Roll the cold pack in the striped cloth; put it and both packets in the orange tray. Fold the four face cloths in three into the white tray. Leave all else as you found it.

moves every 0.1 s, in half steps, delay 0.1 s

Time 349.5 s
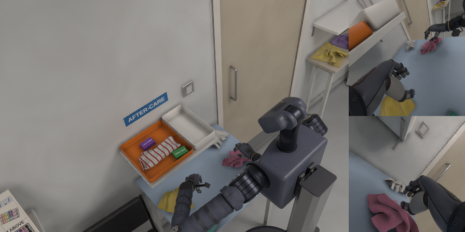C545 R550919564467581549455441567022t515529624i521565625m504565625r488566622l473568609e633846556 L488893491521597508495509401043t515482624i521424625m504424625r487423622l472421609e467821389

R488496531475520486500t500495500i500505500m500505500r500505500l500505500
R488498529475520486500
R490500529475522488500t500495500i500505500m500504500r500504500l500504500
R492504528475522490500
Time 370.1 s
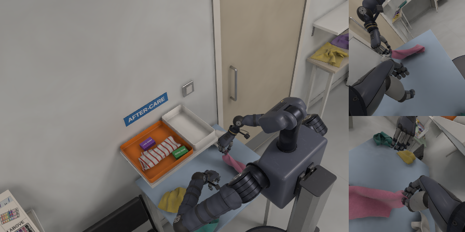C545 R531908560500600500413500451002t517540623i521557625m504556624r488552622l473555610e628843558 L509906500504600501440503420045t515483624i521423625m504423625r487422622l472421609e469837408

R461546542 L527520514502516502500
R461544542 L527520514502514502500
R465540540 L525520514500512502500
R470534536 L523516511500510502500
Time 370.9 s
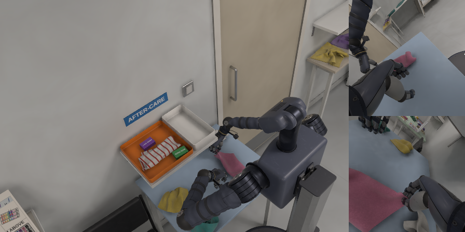C545 R518923573500600500413500451002t517540623i521557625m504556624r488552622l473555610e602846553 L517913505502600502428502430045t515483624i521423625m504423625r487422622l472420609e472843418

R502500502
hold
hold
R506490496 L502496498504502502500
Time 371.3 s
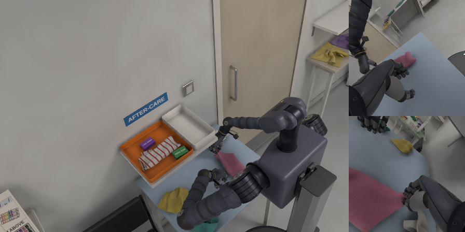C545 R519923574500600500413500451002t517540623i521557625m504556624r488552622l473555610e602846553 L518913505502600501428502431045t515483624i521423625m504423625r487422622l472420609e472843418

R514476493500496500500 L506492498506506506500
R529458490500492500500 L512488499509510511500
R537444486500490500500 L518482499515514515500
R541436485500488500500e560478528 L520480497517518517500
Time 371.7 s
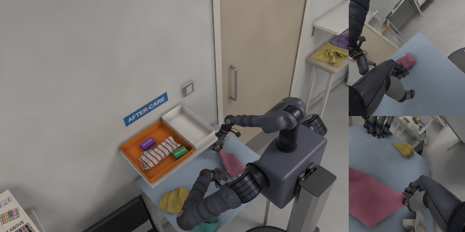C545 R523916572500600501415500448002t517540623i521557625m504556624r488552622l473555610e608845555 L519911505496600507424502435045t515483624i521423625m504423625r487422622l472420609e472843418

R541434483498486500500 L520478495519518517500
R539434482498484498500 L518480495521518515500
R535434480498484498500 L520480495521518515500t500501500m500499500
R533434478500484500500 L522480495521518513500
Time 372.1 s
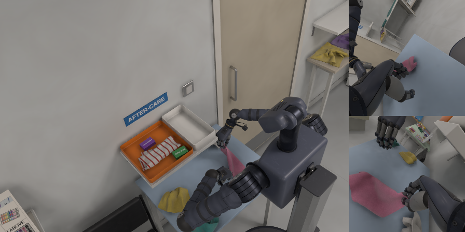C545 R532902568500600501421501439002t517540623i521557625m504556624r488552622l473555610e621840560 L523906505485596523416500446045t515483624i521423625m504423625r487422622l472420609e472843415

R535438478500482500500 L524478496521518511500
R535438478498482500500 L524478494523520511500
R534438476498482500500 L524480494523520511500t500501500i500499500r500499500l500499500
R532440476498482500500 L524480494523518510500
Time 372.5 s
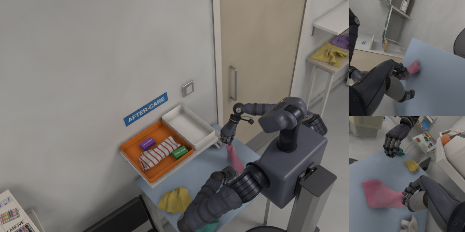C545 R539888564500600501430500429002t517540623i521557625m504556624r488552622l473555610e629836563 L528901505481589541409500459046t515484624i521423625m504422625r487422622l472420609e473843412

R532440476498480498500 L526478494524518508500t500501500i500499500m500499500r500499500l500499500
R529440478498480498500 L526478494524520508500
R525440480500480500500e513472515 L524478496524520508500
R519440481500480500500 L522480495524518506500
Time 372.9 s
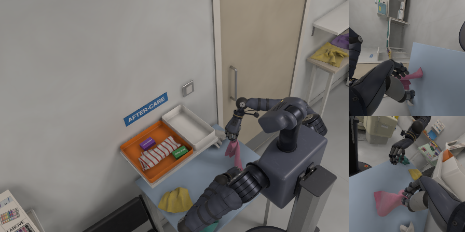C545 R546875558500600500441500419002t517540623i521557625m504556624r488552622l473555610e634831566 L534896504483579559404500472048t515485624i521422625m504421625r487421622l473419609e473842409

R515440483498480498500 L522480497524518504500t500501500i500499500r500499500l500499500
R511438485498480498500 L522480499526518504500
R509438487500482500500 L520482499526518504500m500499500
R509438489500482500500 L520482497526520504500
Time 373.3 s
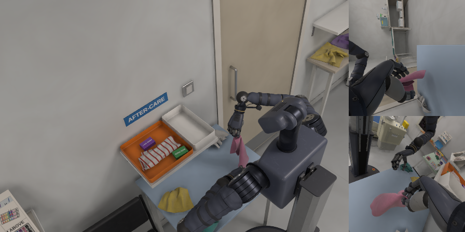C545 R549862555500600501454501411002t517540623i521557625m504556624r488552622l473555610e634825569 L539891505489566575401500486049t515485624i521421625m504421625r487421622l473419609e472841406

R509438489498480500500 L520482499526520502500
R507436490498480500500 L520482501524518500500
R506438492500480498500 L518482503524518500500t500501500i500499500r500499500l500499500
R504444494500482498500 L516484503522518499500
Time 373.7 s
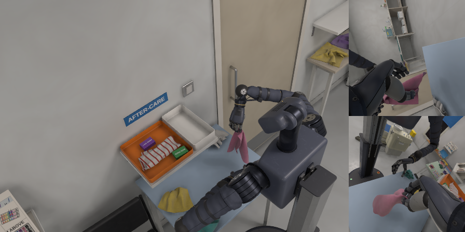C545 R551848553500600500467500406002t517540623i521557625m504556624r488552622l473555610e632821571 L544887505500550587400500500049t515485624i521421625m504420625r487421622l473418609e470838407

R502452496500484500500 L514488501518514499500
R500466498500488500500 L510490501514510499500
R500478500 L506494502508506499500
R500490500498498498500 L504498502504504498500
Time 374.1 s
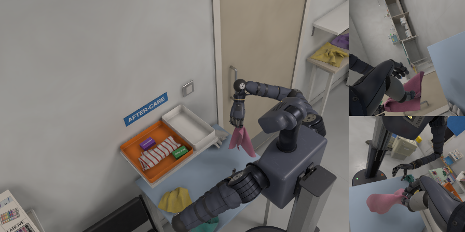C545 R552839552500600501477501403002t518540623i521557625m504556624r488552622l473555610e627817573 L547884506509539592400500509050t515486624i521420625m504420625r487420622l473418609e467835411

L502500500
R500500500500500500500
hold
hold
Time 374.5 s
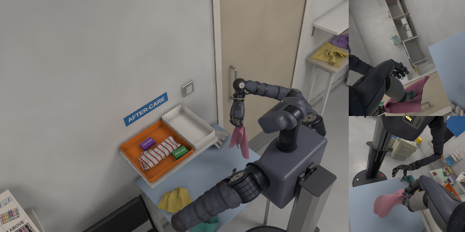C545 R552838552500600500478500403002t518540623i521557625m504556624r488552622l473555610e626817573 L547883506510538592401500511050t515486624i521420625m504420625r487420622l473418609e467835412

hold
hold
hold
hold
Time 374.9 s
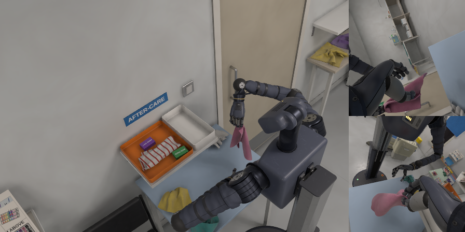C545 R552838552500600500478500403002t518540623i521557625m504556624r488552622l473555610e626817573 L547883506510538592401500511050t515486624i521420625m504420625r487420622l473418609e467835412

hold
hold
hold
hold
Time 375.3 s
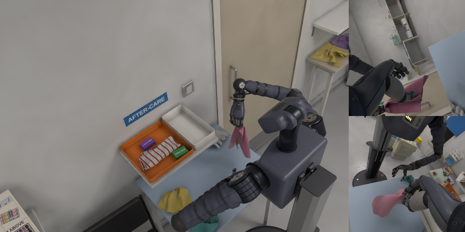C545 R552838552500600500478500403002t518540623i521557625m504556624r488552622l473555610e626817573 L547883506510538592401500511050t515486624i521420625m504420625r487420622l473418609e467835412

hold
hold
hold
hold
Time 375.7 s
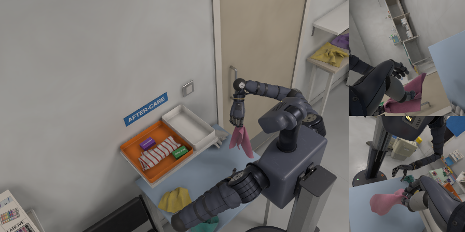C545 R552838552500600500478500403002t518540623i521557625m504556624r488552622l473555610e626817573 L547883506510538592401500511050t515486624i521420625m504420625r487420622l473418609e467835412

hold
hold
hold
hold
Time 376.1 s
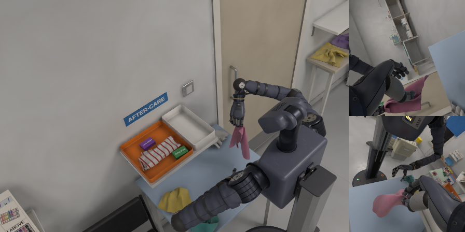C545 R552838552500600500478500403002t518540623i521557625m504556624r488552622l473555610e626817573 L547883506510538592401500511050t515486624i521420625m504420625r487420622l473418609e467835412

hold
hold
hold
hold
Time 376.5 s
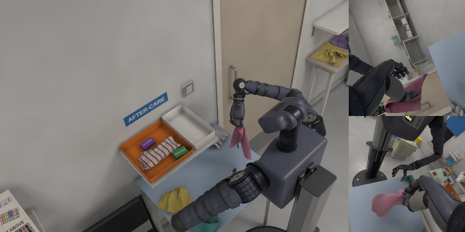C545 R552838552500600500478500403002t518540623i521557625m504556624r488552622l473555610e626817573 L547883506510538592401500511050t515486624i521420625m504420625r487420622l473418609e467835412

hold
hold
hold
hold
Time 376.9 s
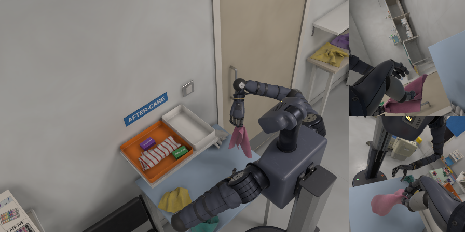C545 R552838552500600500478500403002t518540623i521557625m504556624r488552622l473555610e626817573 L547883506510538592401500511050t515486624i521420625m504420625r487420622l473418609e467835412

hold
hold
hold
hold
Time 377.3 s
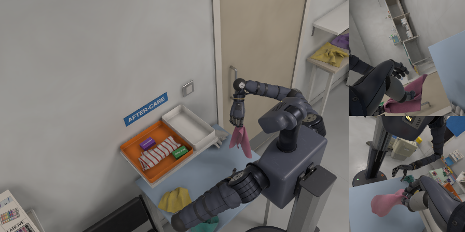C545 R552838552500600500478500403002t518540623i521557625m504556624r488552622l473555610e626817573 L547883506510538592401500511050t515486624i521420625m504420625r487420622l473418609e467835412

hold
hold
hold
hold
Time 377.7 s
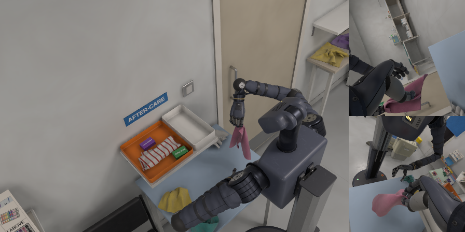C545 R552838552500600500478500403002t518540623i521557625m504556624r488552622l473555610e626817573 L547883506510538592401500511050t515486624i521420625m504420625r487420622l473418609e467835412

hold
hold
hold
hold
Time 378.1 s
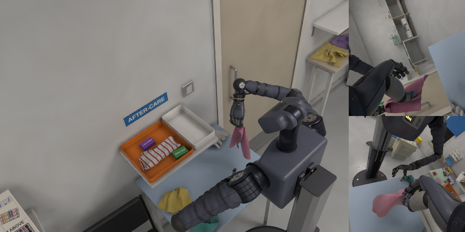C545 R552838552500600500478500403002t518540623i521557625m504556624r488552622l473555610e626817573 L547883506510538592401500511050t515486624i521420625m504420625r487420622l473418609e467835412

hold
hold
hold
hold
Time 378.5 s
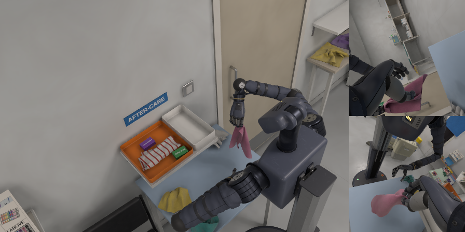C545 R552838552500600500478500403002t518540623i521557625m504556624r488552622l473555610e626817573 L547883506510538592401500511050t515486624i521420625m504420625r487420622l473418609e467835412

hold
hold
hold
hold
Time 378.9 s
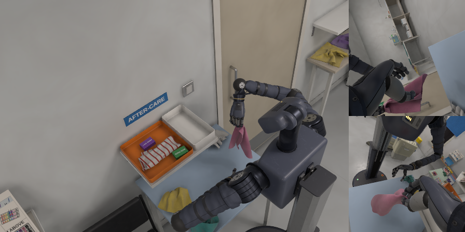C545 R552838552500600500478500403002t518540623i521557625m504556624r488552622l473555610e626817573 L547883506510538592401500511050t515486624i521420625m504420625r487420622l473418609e467835412

hold
hold
hold
hold
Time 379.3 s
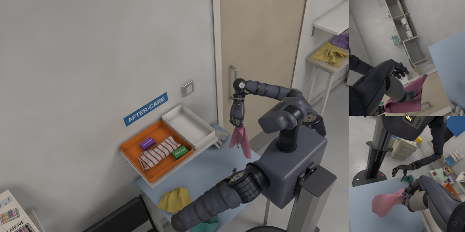C545 R552838552500600500478500403002t518540623i521557625m504556624r488552622l473555610e626817573 L547883506510538592401500511050t515486624i521420625m504420625r487420622l473418609e467835412

hold
hold
hold
hold
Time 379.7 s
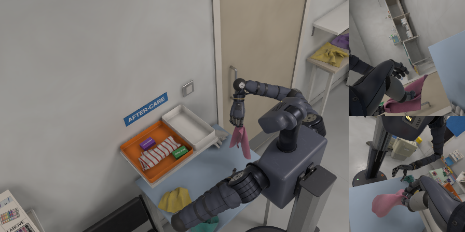C545 R552838552500600500478500403002t518540623i521557625m504556624r488552622l473555610e626817573 L547883506510538592401500511050t515486624i521420625m504420625r487420622l473418609e467835412

hold
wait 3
L498498500498498496500
R500500498 L496496502495494492500
R500500496 L492494503491490483500
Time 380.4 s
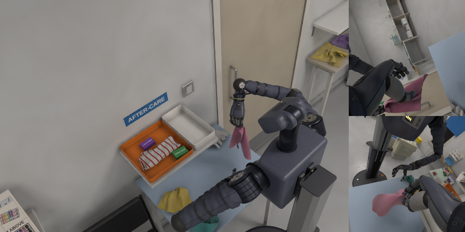C545 R552838552500600500478500403002t518540623i521557625m504556624r488552622l473555610e626817573 L547883506510538592401502510050t515486624i521420625m504420625r487420622l473418609e467835412

R498500494 L490494503488486475500
R499500492 L488494503486484473500
R499500492 L488492503486482471500t500499500i500501500r500501500l500501500
R499498492e500492502 L488492505486482471500
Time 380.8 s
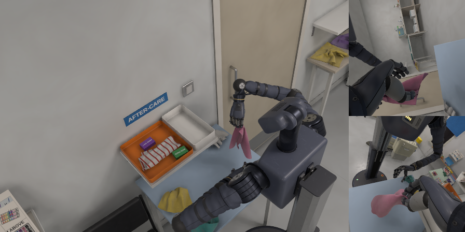C545 R552838551500600500477500403002t518540623i521557625m504556624r488552622l473555610e626817573 L545882507508544589402518500050t515486624i521420625m504420625r487420622l473418609e468835409

R499498492 L490492505488484473500
R498500494 L490492505488484475500m500501500
R501502492 L490492505488484475500
R499500492 L490492505488484475500
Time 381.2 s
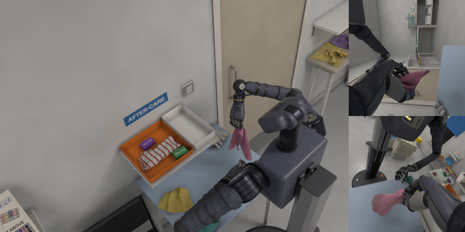C545 R551838549500600500477500403002t518540623i521557625m504556624r488552622l473555610e626816573 L542881508507552585409537485049t515485624i521421625m504421625r487421622l473418609e470837405

R499498492 L490492505487484477500t500499500r500501500l500501500
R499500492 L490492505487484479500i500501500
R499500492 L490492505487484481500
R498500494 L492492507487484485500m500501500
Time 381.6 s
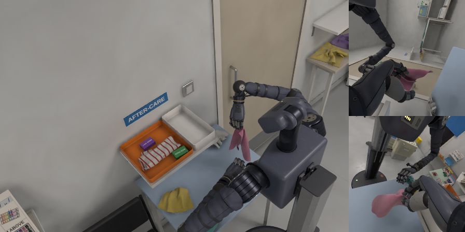C545 R551838548500600500477500403002t518540623i521557625m504556624r488552622l473555610e626816573 L540879509507559581419551470048t515485624i521421625m504421625r487421622l473419609e474840400

R498500494 L494490508487484487500
R499500492 L494490508485484487500
R501498492 L492492507483484487500t500499500r500501500l500501500
R501498492 L489492509481482487500i500501500
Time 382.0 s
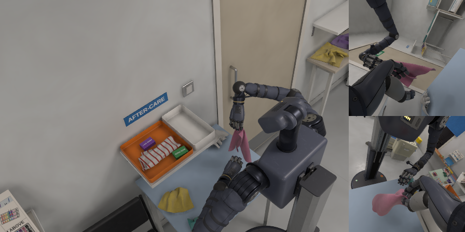C545 R551838546500600500478500403002t518540623i521557625m504556624r488552622l473555610e625817573 L538878510505566575430555455047t515485624i521422625m504422625r487421622l473419609e484848393

R498500494 L489492509481480483500
R498500494 L491492509481480481500m500501500e569540490
R499500492 L491492509481480479500e564536498
R499500492 L490492507481480477500e558530502
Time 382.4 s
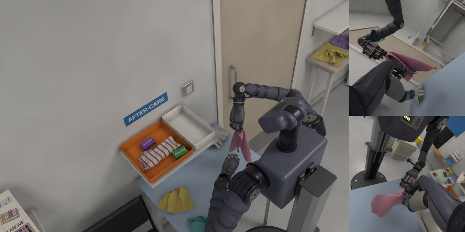C545 R550838545500600500477500403002t518540623i521557625m504556624r488552622l473555610e625817573 L536876512504576565445556438046t515484624i521423625m504422625r487422622l473420609e498857390

R499500492 L490492507484480475500t500499500r500501500l500501500
R499500492 L489492509486480473500i500501500
R498500494 L491494509488480473500
R498498494 L491494509490480473500
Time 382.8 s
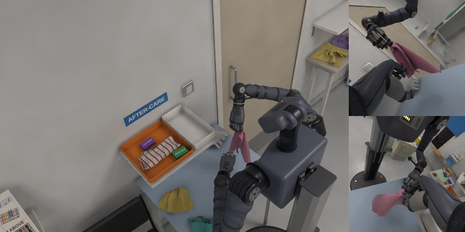C545 R550838543500600500478500403002t518540623i521557625m504556624r488552622l473555610e625817573 L534875513511582556466556424045t515483624i521423625m504423625r487423622l473421609e509863391

R499498492 L492494507492482473500t500499500
R499500492 L492492507496482474500m500501500
R498500494 L492494507498482476500r500501500l500501500
R499500492 L492494507497484478500i500501500m500501500
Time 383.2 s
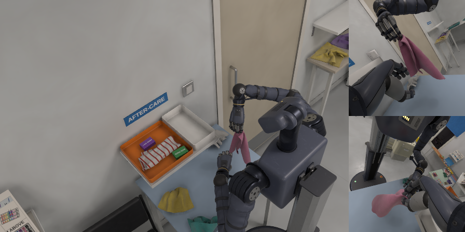C545 R550838541500600500478500403002t518540623i521557625m504556624r488552622l473555610e624817573 L532874515520582553489556418044t515483624i521424625m504423625r487423622l473421609e518866393

R499500492 L491494509497484480500
R499500492 L491494509497484480500
R498498494 L494494508495484482500t500499500
R498498494 L493494510493484482500
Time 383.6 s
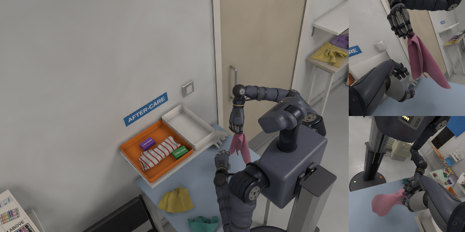C545 R549838540500600500477500403002t518540623i521557625m504556624r488552622l473555610e624817573 L530872517527579555508555417043t515482624i521424625m504424625r487424622l473422609e526868394

R499500492 L493494510491484479500r500501500l500501500
R499500492 L493494510487484477500i500501500m500501500e530510526
R499500492 L493492510485484477500e514508527
R498500494 L491492511485484477500e502508526
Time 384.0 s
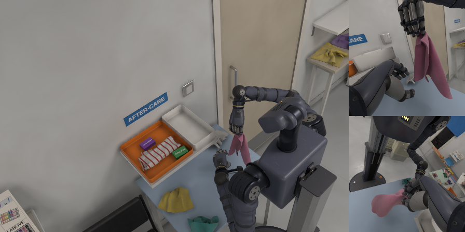C545 R549838538500600500478500403002t518540623i521557625m504556624r488552622l473555610e623818573 L529871519533578553527546415042t515482624i521425625m504425625r488425622l473422609e534870399

R498500494 L493494512486484475500t500499500e498508528
R499500492 L493494512484484475500e496508530
R499500492 L493494512484484475500r500501500l500501500e492506530
R499500492 L493494512484484473500t500499500i500501500m500501500e480504529
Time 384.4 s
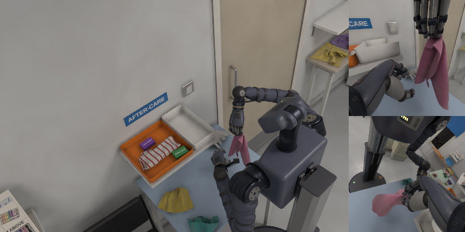C545 R549838537500600500477500403002t518540623i521557625m504556624r488552622l473555610e622818572 L528870521542577549544530415041t515481624i521425625m504425625r488425622l473423609e534872405

R499500492 L495494510482484473500e468504526
R498500494 L495496510484484475500e466502524
R498500496 L495496510487486479500e471500522
R500498496 L496496506491490485500e477500517
